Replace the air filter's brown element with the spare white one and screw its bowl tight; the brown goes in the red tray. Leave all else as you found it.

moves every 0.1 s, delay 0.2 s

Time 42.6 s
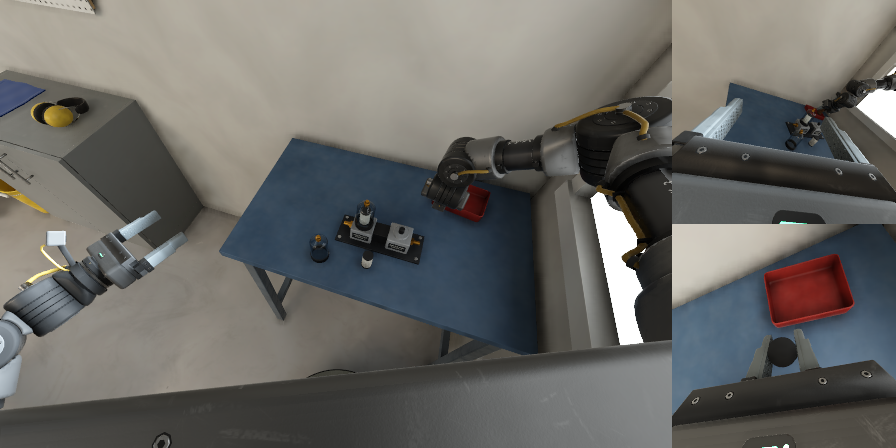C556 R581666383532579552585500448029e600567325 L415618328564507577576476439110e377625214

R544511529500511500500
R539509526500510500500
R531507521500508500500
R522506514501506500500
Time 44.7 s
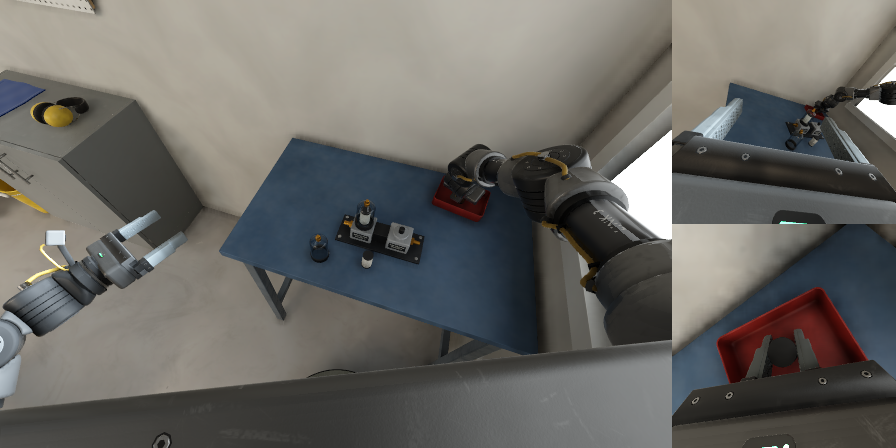C556 R607683400543579544571500429029e587586324 L415618328564507577576476439110e378625214

hold
hold
hold
R500497499
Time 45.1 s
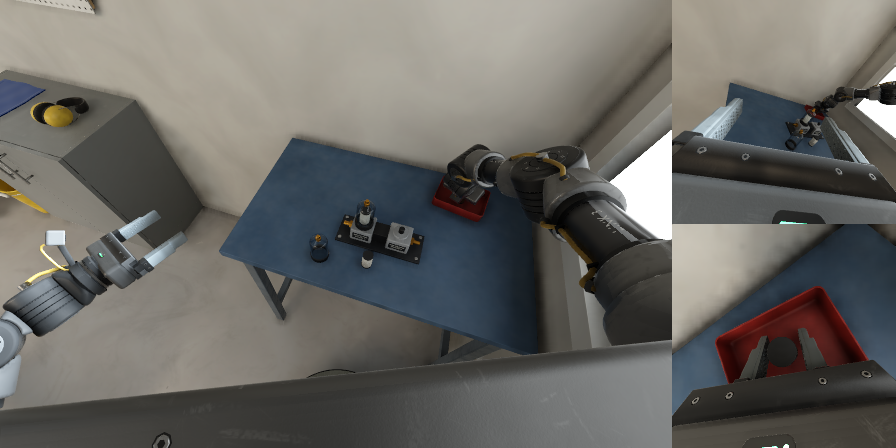C556 R606684400543579543571500429054e586587324 L415618328564507577576475439110e377625214

R499490498
R497481496
R495471496500498500500
R494462494500496500500
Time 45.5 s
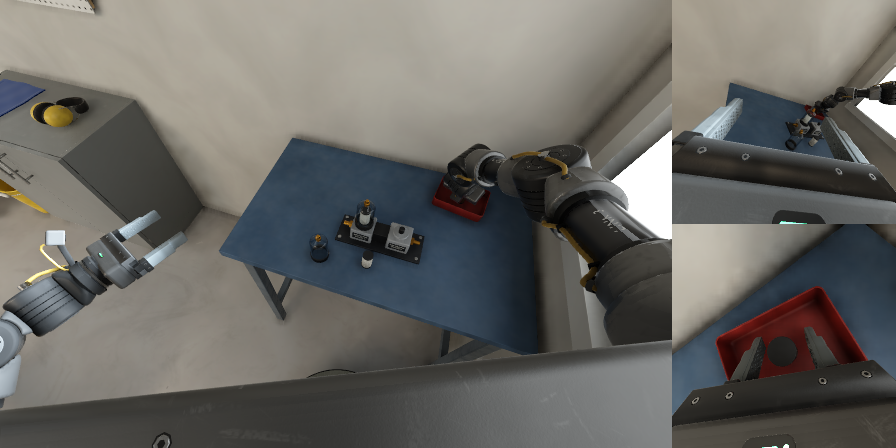C556 R606682399543579543571500429056e589583325 L415618328564507577576475439110e378625214

R490454492500492500500e534454500
R484450488500488500500e535451497
R475457482500486500500
R468469476500485500500
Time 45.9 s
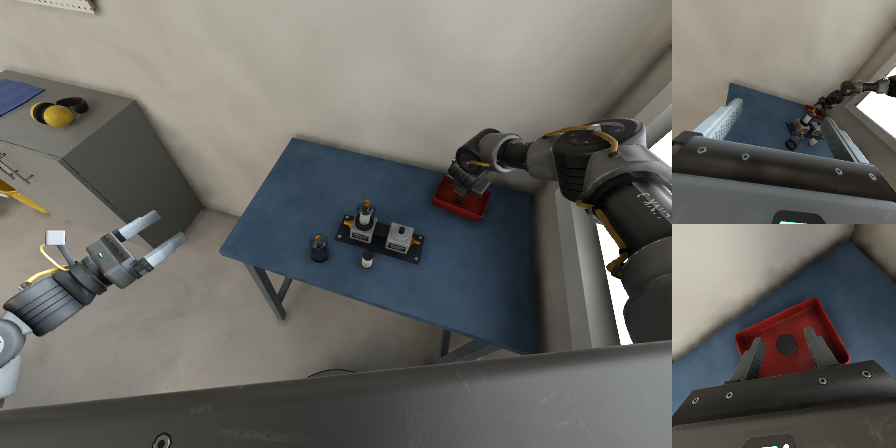C556 R603667397540579547576500434056e601567324 L415618328564507577576476439110e377625214

R462484472499483500500
R459495470499481500500
R456504468499482500500e511504494
R454507466500485500500
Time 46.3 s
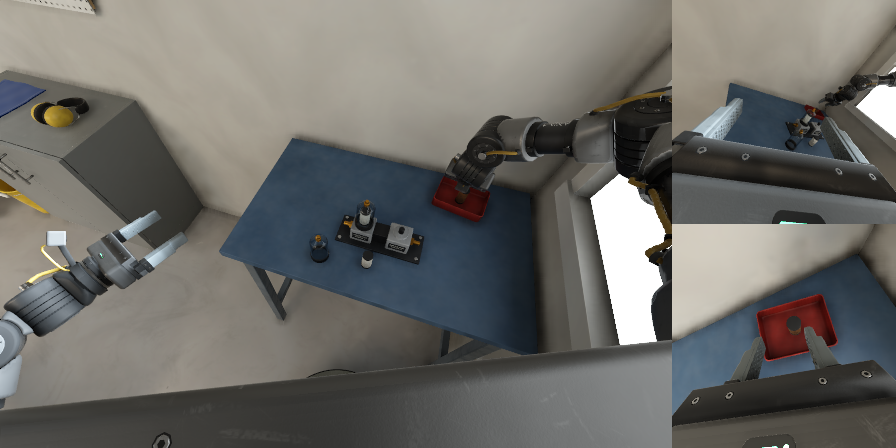C556 R591656388530579554587500452056e609559322 L415619328564507577576476439110e378625214

R452509463500486500500
R451509463500486500500
R451509463500486501500
R451509463500486501500
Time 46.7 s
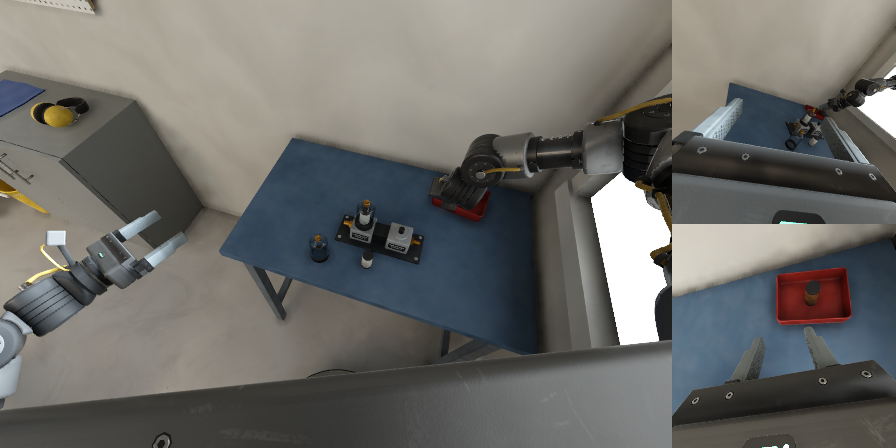C556 R573659375518579559596500470056e608563322 L415618328564507577576476439110e377625214

R451509462500486500500e479512509
R452509463500486500500e474512510
R451509463500486500500
R451510462500486500500
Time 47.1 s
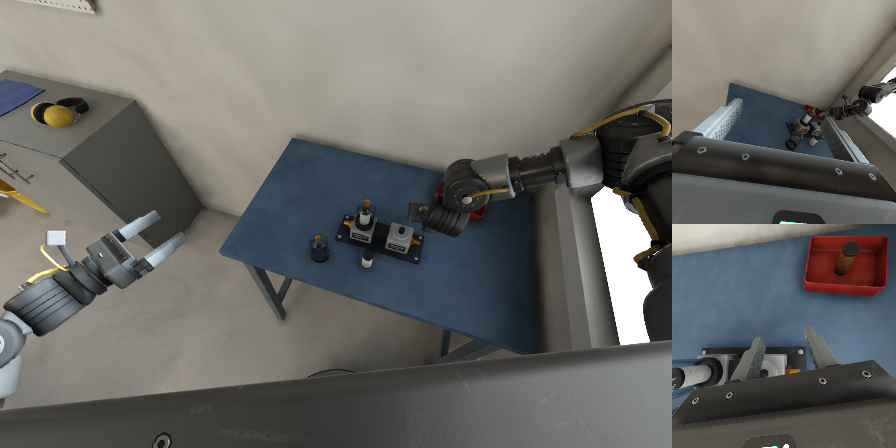C556 R557661363508579561599500486056e604567323 L415618328564507577576476439110e377625214

R451509462500486500500
R453509463499486500500
R457508466499487500500e465517504
R463507471500489500500e468515504
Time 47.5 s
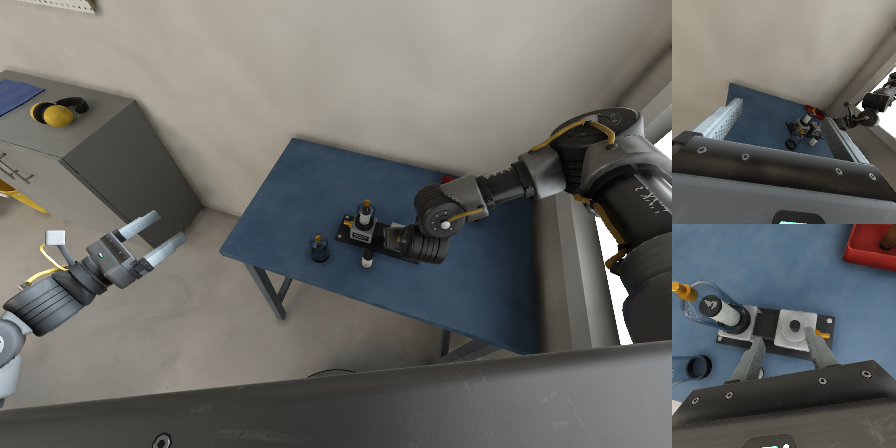C556 R539665349497579562600500504056e593573327 L415618328564507577576475439110e378625214

R472505478500492500500
R481503485500494500500
R491501493
hold
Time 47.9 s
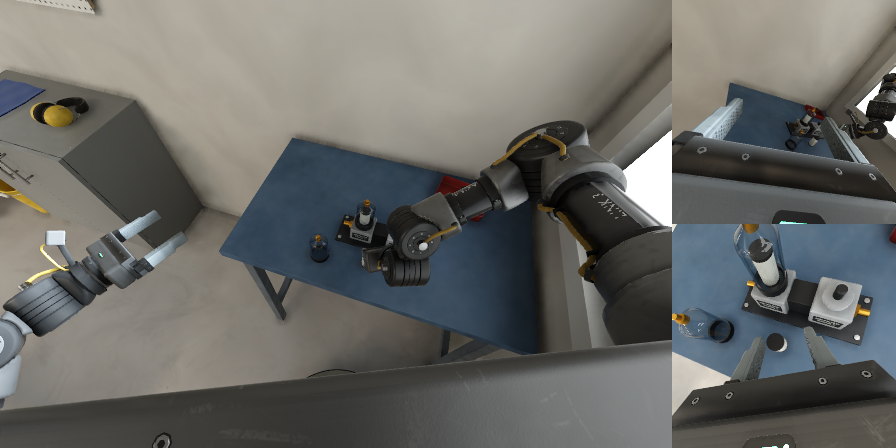C556 R523668337488579560598500520056e580580328 L415618328564507577576475439110e378625214

R500500499
R500500500
hold
hold
